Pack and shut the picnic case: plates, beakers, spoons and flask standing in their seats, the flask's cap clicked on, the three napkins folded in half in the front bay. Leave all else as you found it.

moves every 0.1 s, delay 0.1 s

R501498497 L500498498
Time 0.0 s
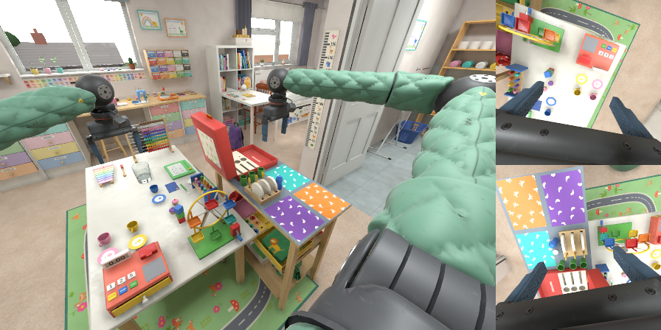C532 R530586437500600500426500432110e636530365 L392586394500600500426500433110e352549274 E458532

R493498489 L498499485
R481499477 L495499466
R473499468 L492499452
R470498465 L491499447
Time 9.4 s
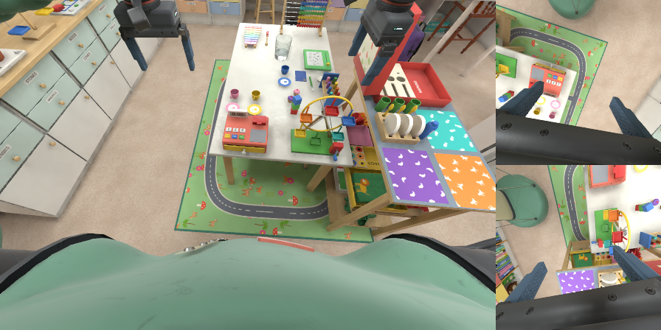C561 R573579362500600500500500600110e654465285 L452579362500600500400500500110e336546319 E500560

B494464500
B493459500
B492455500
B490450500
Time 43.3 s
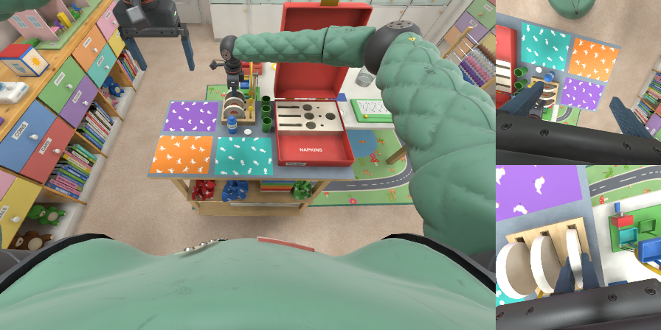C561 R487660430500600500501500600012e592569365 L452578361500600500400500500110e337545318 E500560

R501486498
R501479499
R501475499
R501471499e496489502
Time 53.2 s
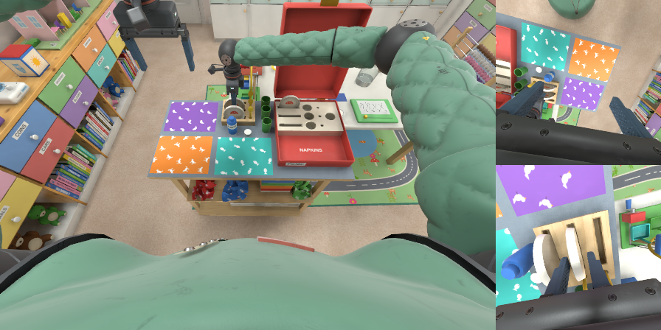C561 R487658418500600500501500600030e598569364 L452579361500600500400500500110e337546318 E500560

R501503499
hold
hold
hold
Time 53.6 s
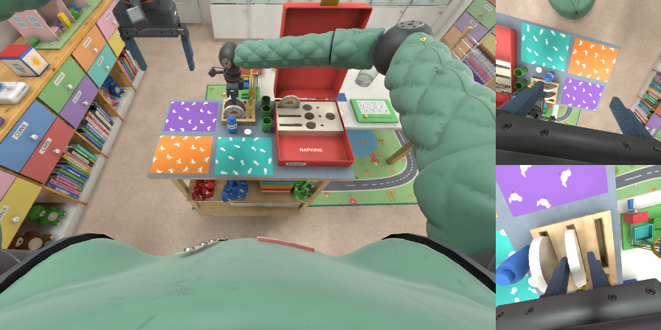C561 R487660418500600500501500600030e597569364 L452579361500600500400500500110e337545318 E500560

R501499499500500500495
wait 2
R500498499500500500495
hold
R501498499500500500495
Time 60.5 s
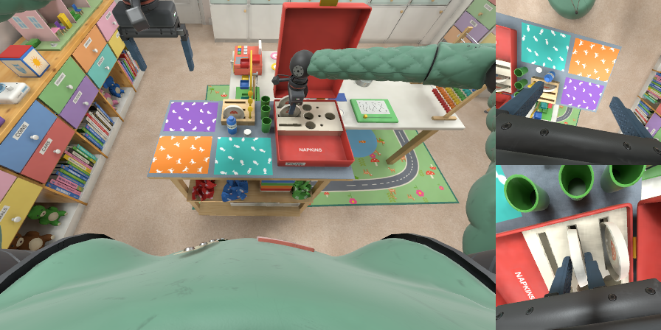C561 R550659406500600500500500600030e650564338 L452579361500600500400500500110e336546318 E500560

hold
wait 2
R501492499
R501485499
R500477499
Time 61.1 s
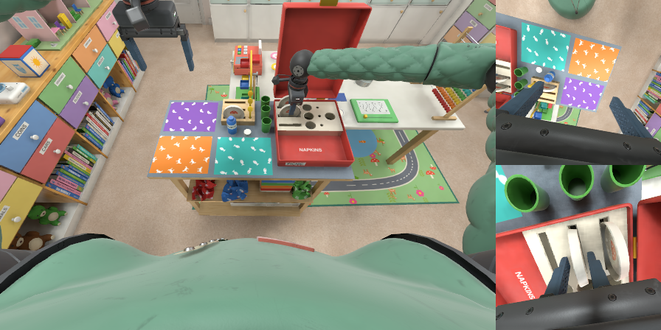C561 R550658405500600500500500600030e650564338 L452579361500600500400500500110e336546318 E500560

R500472499e499489502
R496468499e498487503
R490469499499500500500e493488507
R477478498
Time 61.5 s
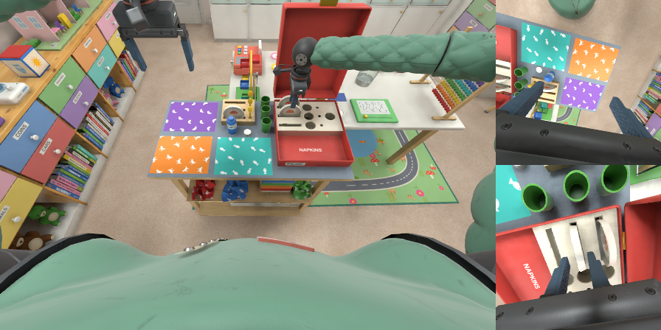C561 R549648406500600501500499600030e651559337 L452579361500600500400500500110e336546318 E500560

R465487499
R457494499
R454497499e463504526
R453498499e462504525
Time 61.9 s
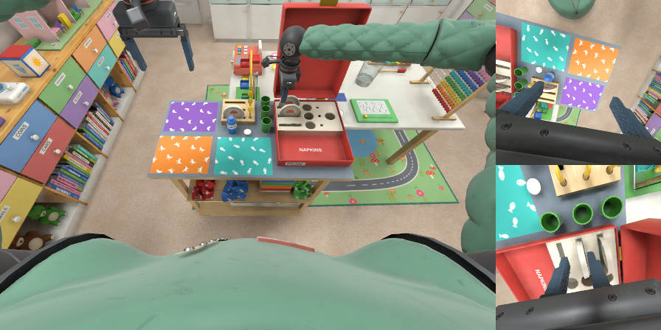C561 R536641405500600499500501600030e643557344 L452579361500600500400500500110e336546318 E500560

R453498499e461504524
R453498498e459507523
R453499498e460506521
R455499499e460506519
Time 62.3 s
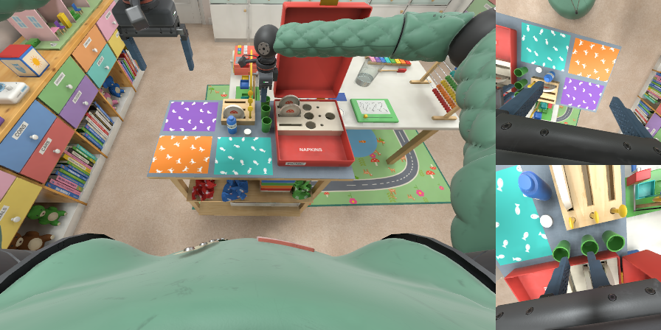C561 R515641405500600499500501600030e628557354 L452578361500600500400500500110e336546318 E500560

R454499498e458508518
R457500499e459509516
R460503498e461509514
R472510499e471513509
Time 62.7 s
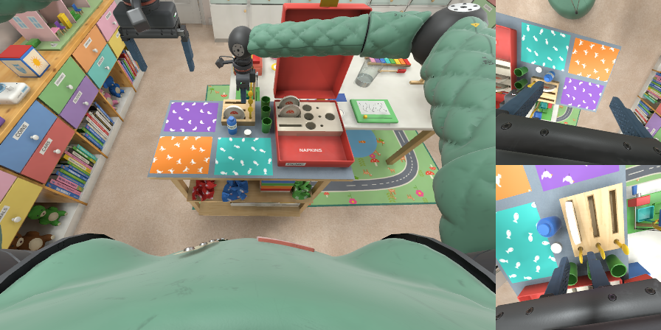C561 R496642405501600499500501600030e611559361 L452579361500600500400500500110e336546318 E500560

R483515499e478513506
R493517499
R498512498
R501506499
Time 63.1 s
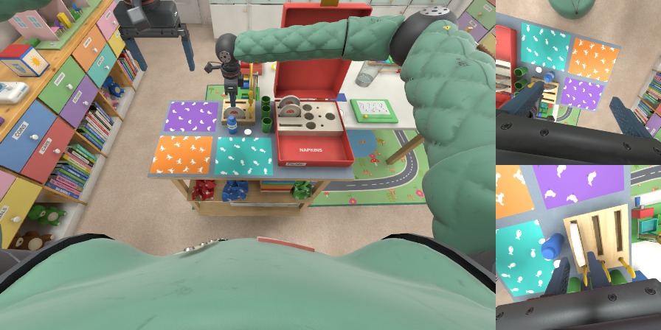C561 R487648405501600499500501600030e603563363 L452579361500600500400500500110e337546318 E500560

hold
hold
hold
hold
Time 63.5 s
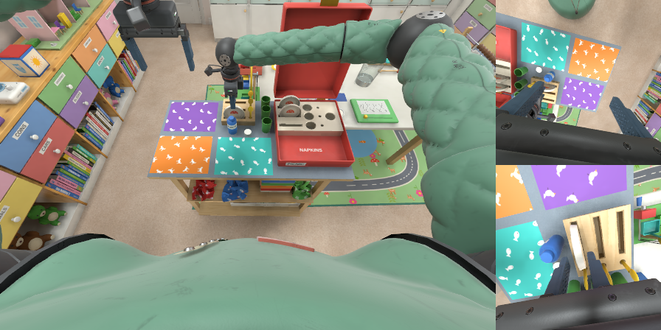C561 R487649405500600499500501600030e603564363 L452579361500600500400500500110e337546318 E500560

hold
R502498499
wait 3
R501503499
R501508499
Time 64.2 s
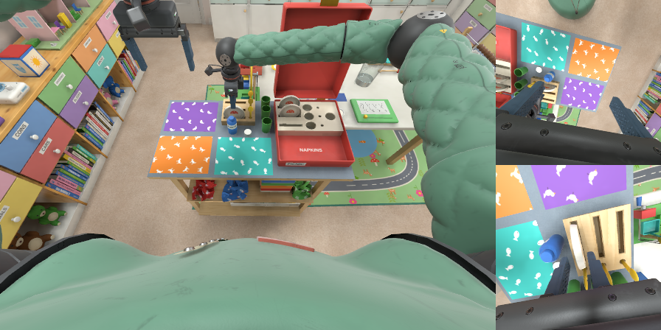C561 R487649405500600499500501600030e603564363 L452579361500600500400500500110e337546318 E500560

R501512499501501501500
R501514499
R501515499
R500514499e492510501
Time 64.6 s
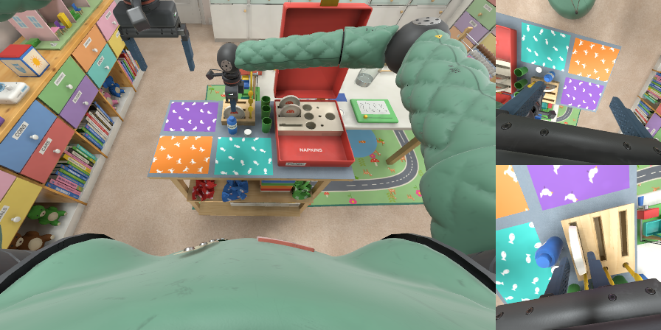C561 R487655405500600500501500600030e603567363 L452579361500600500400500500110e337546318 E500560

R500511499
R500508498
R501504498
hold
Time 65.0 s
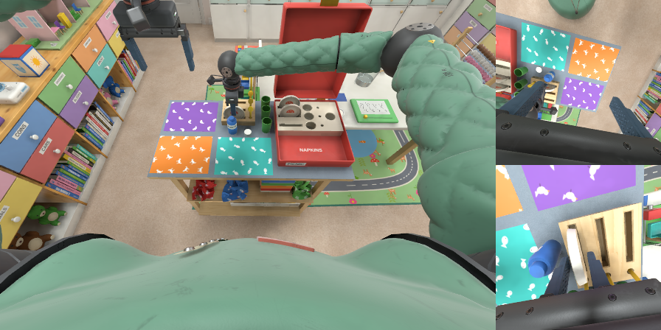C561 R487660405500600500501500600030e602570363 L452579361500600500400500500110e337546318 E500560

hold
hold
R500498499500500500495
hold
hold
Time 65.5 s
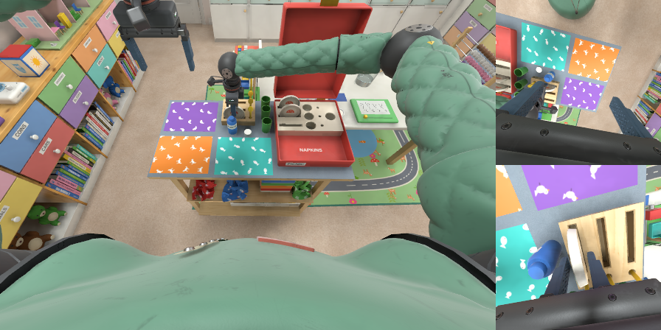C561 R487661405500600500501500600030e602570363 L452579361500600500400500500110e337546318 E500560

R501499499500500500495
hold
R501498499500500500495
R501498499
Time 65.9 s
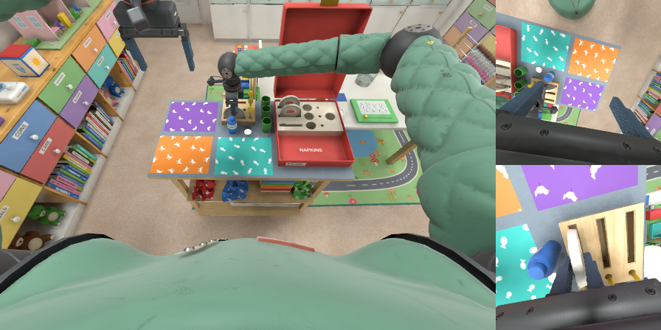C561 R487661405500600500501500600020e602570363 L452579361500600500400500500110e337546318 E500560

R501498499500500500495
hold
R501499499500500500496
hold
hold
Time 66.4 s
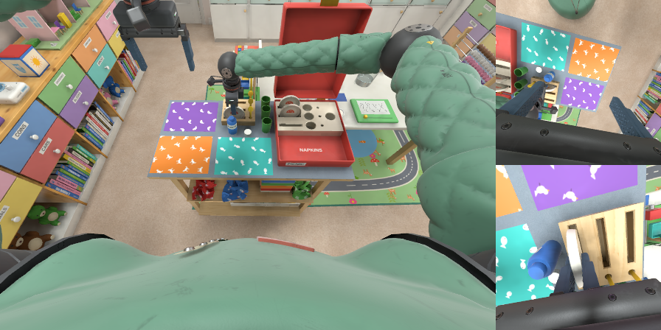C561 R487661405500600500501500600012e602570363 L452579361500600500400500500110e337546318 E500560

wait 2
R501493498
R501486498
R501479499
R501475499e498489502
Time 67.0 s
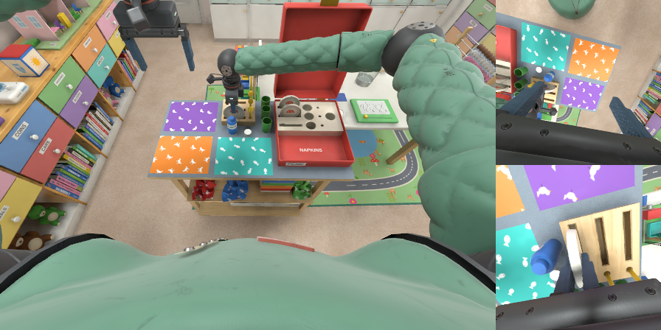C561 R487657404500600500501500600012e602569363 L452579361500600500400500500110e337546318 E500560

R501470499
R501466499
R501461499
R504457499e501481501
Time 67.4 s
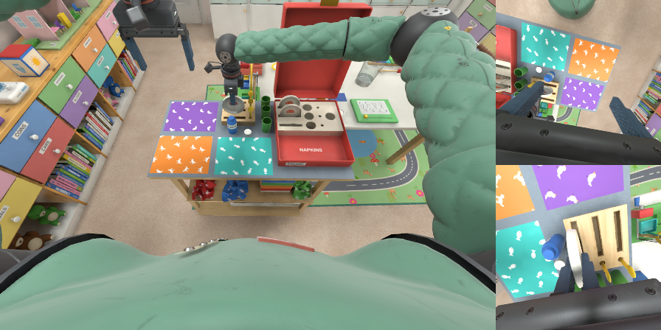C561 R487645405500600500501500600012e604562363 L452579361500600500400500500110e337546318 E500560

R516461496e512482497
R529470493e524488492
R540485490e532496488
R545496489e534499486
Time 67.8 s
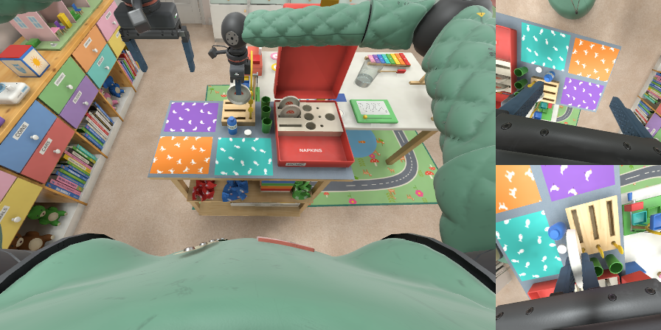C561 R495632403500600500501500600012e612555361 L452580361500600500400500500110e337546318 E500560

R548501489e537503483
R547500490e538503481
R547500489e537500480
R547501489
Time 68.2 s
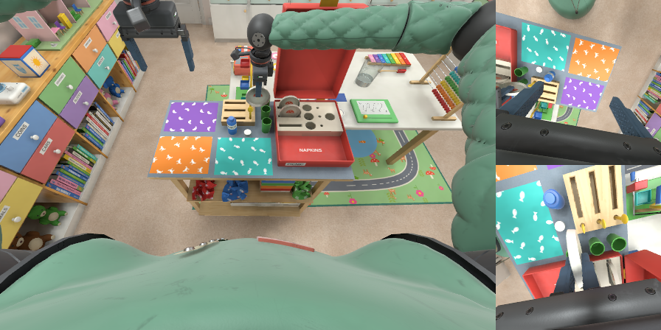C561 R515631399499600500501500600012e629553353 L452579361500600500400500500110e336546318 E500560

R547499489
R547499489
R547501489e533501475
R545502490e531500475
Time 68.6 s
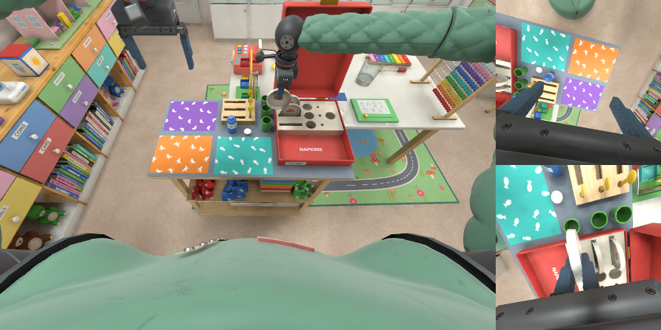C561 R535631395500600500501500600012e645552342 L452578361500600500400500500110e336545318 E500560

R537507491e523504480
R528515493e514509487
R517521496
R509525498
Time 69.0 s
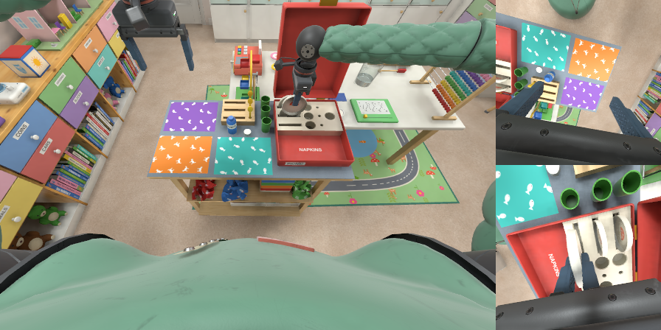C561 R549636392500600500501500600012e657553333 L452578361500600500400500500110e335545318 E500560

R503525499
R500525499
R500519499
R500512499e494506505
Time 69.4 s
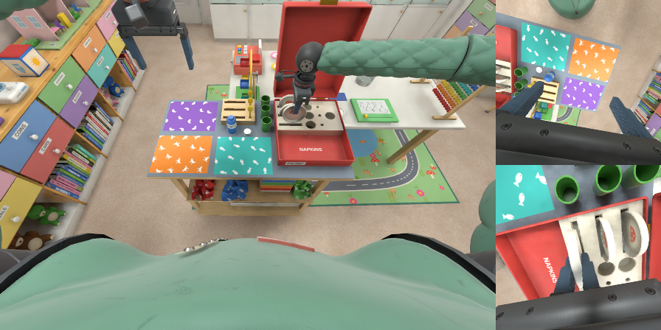C561 R550647391500600500501500600012e657558332 L452578361500600500400500500110e336545318 E500560

R500506499
hold
hold
hold
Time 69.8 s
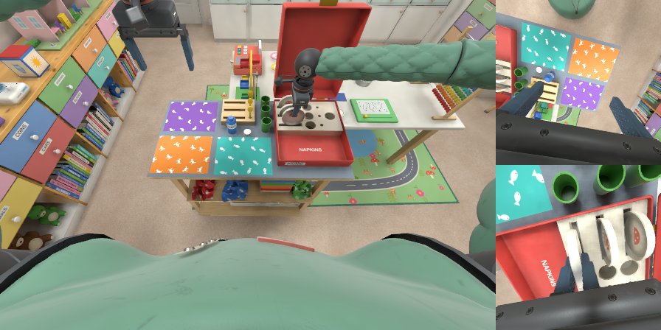C561 R550650392500600500501500600012e657560332 L452578361500600500400500500110e336546318 E500560

hold
hold
hold
R499498499
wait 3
R500503499
R500508499501499500500
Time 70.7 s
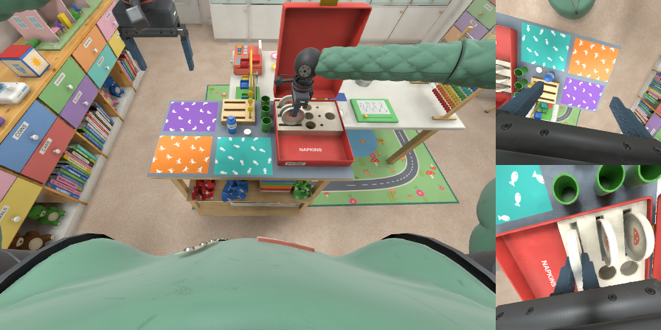C561 R550650392500600500501500600012e656560332 L452578361500600500400500500110e336546318 E500560

R500510499
R500510500
R500510499
R500510499
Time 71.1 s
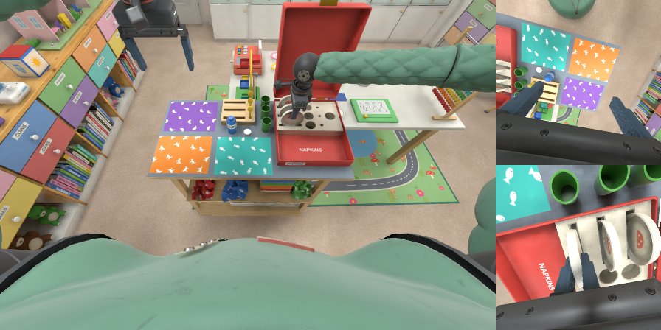C561 R550654392500600501500499600012e656562333 L452578361500600500400500500110e336546318 E500560

R500509499
R500508499
R500504499
hold
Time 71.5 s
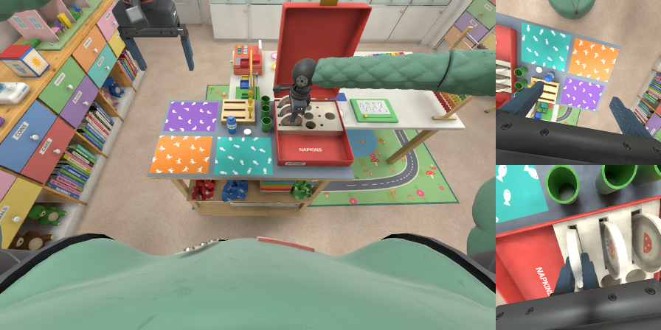C561 R550659392500600501500499600012e655565333 L452578361500600500400500500110e336546318 E500560

hold
R500499499500500500518
hold
hold
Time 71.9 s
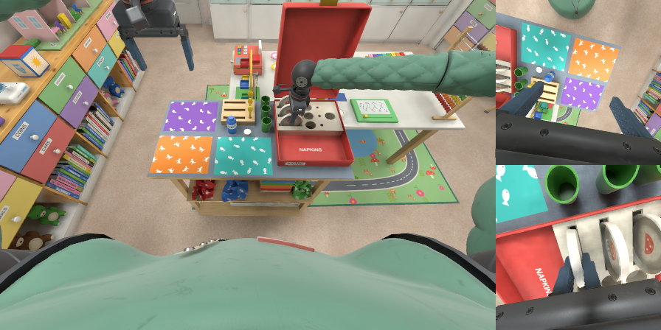C561 R549659392500600501500499600026e655565333 L452578361500600500400500500110e336546318 E500560

hold
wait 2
R501493499
R501486499e496493504
R500477499
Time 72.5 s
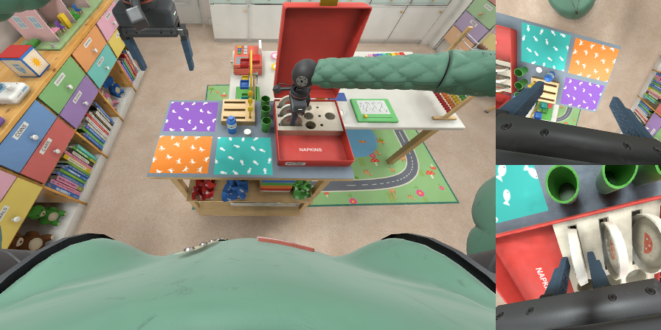C561 R550658392500600501500499600030e655565333 L452578361500600500400500500110e336546318 E500560

R500471499499500500500
R498473499499498500500
R495478499500494500503
R493486499500489500500
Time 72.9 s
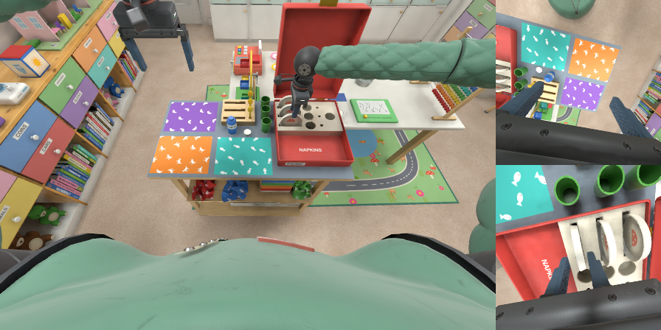C561 R549648392500600500498500600030e656560333 L452579361500600500400500500110e336546318 E500560

R493493499500485500505
R493497500500483500500e490499509
R492498500500482500500e489498510
R491498499500482500500e489499510
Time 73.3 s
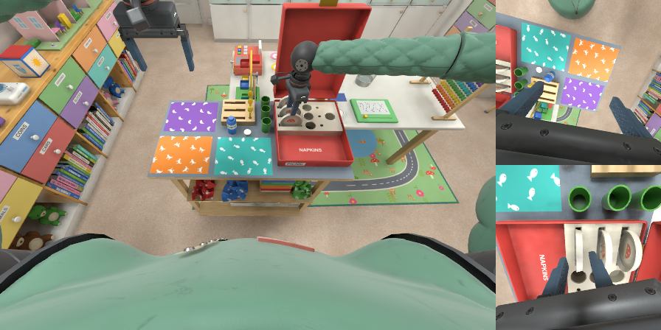C561 R546645392500600500476500597035e654558334 L452579361500600500400500500110e336546318 E500560

R490498499500482500504
R490498499500482500500
R491499499500482500500
R491500499500482500500
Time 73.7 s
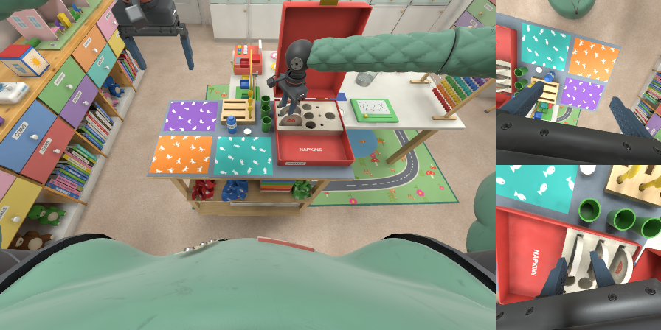C561 R542644392500600500451500587039e652556337 L452578361500600500400500500110e336545318 E500560

R491499499500482500504
R491498499500482500500e489499509
R491498499500482500500e489498509
R491499499500482500500
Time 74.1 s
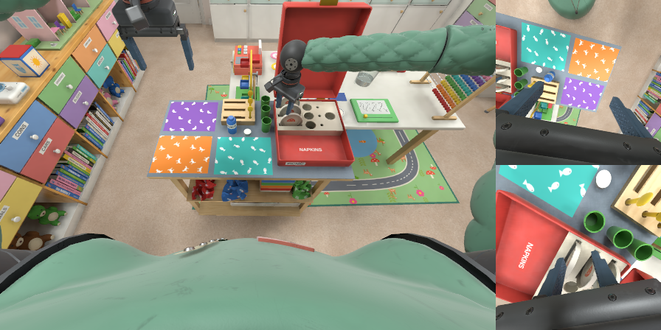C561 R538645392500600500429501571043e648557340 L452578361500600500400500500110e336546318 E500560

R491500499500482501504
R491499500500482501500
R491498500500482500500
R491498499500482500500
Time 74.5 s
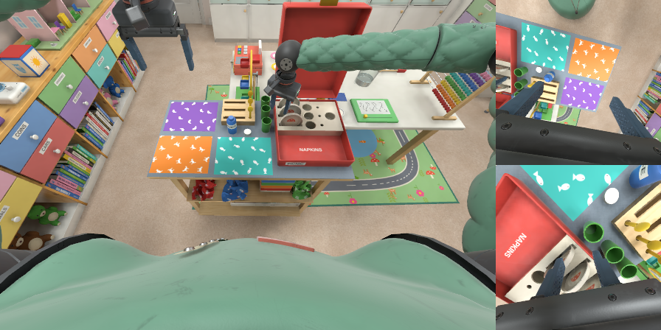C561 R533645392500600499413500549047e646556342 L452578361500600500400500500110e336546318 E500560

R491499499500482500504e488498509
R492499499500483500500
R491498500501483500500
R491498500501482500500
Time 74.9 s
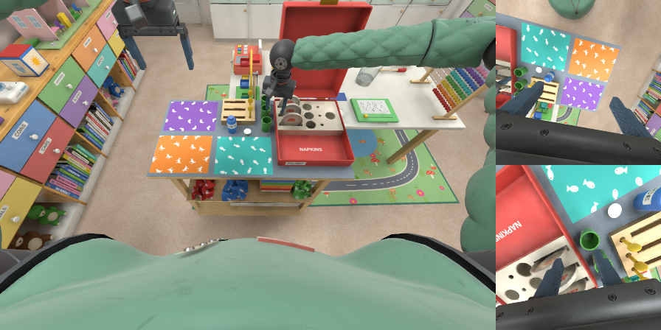C561 R529644392500600499403500524051e642554345 L452578361500600500400500500110e336545318 E500560

R492499499500482500504
R493500499500482500500
R494501499500483500500
R495502499500484500500e491501506
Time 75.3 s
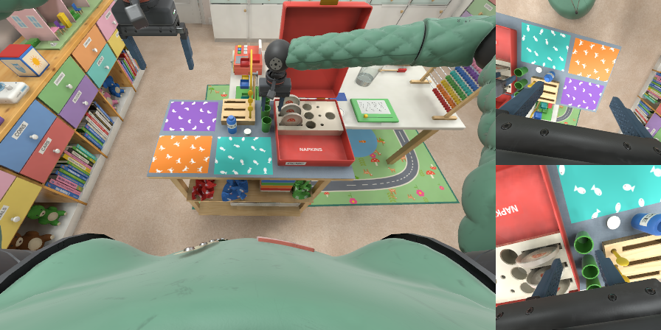C561 R526645392500600500400500498055e639555347 L452578361500600500400500500110e336545318 E500560

R496502499500485501500
R497504499500484501500
R498507499500483500500
R498508500500482500500
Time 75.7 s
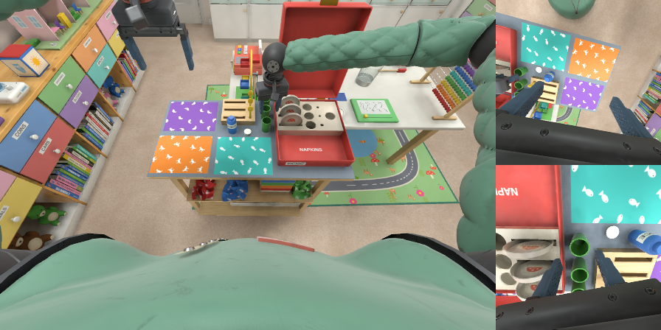C561 R524647392500600500404500474055e637555348 L452578361500600500400500500110e336545318 E500560

R499509499500482500500
R500510499500482500500e493505504
R501511499500482500500e493504504
R501511499500483500500
